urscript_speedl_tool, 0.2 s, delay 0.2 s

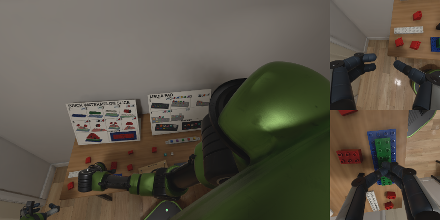R -334 907 208, 0 100 -6, 13 -6 -99, 0, tips 0 -2 142, 12 2 146, -12 2 146. L -557 821 74, -30 77 57, 95 25 18, 34, tips 0 26 130, 12 -25 130, -12 -25 130. Base. Camera 1815, 0 79 61, 100 0 0

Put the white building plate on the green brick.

speedl(in_tool([0.003, 0.004, -0.012, 0.00, 0.00, 0.00]), a=5) # right
rq_move(173) # right
set_thumb([0.000, -0.066, -0.001]) # right
set_index([0.000, 0.072, 0.000]) # right
set_middle([0.000, 0.072, 0.000]) # right
speedl(in_tool([0.066, 0.035, 0.039, 0.16, -0.36, -0.82]), a=5) # left
rq_move(186) # left
set_thumb([0.000, 0.000, 0.000]) # left
set_index([0.000, 0.000, 0.000]) # left
set_middle([0.000, 0.000, 0.000]) # left
set_base([0.000, 0.000, 0.00])
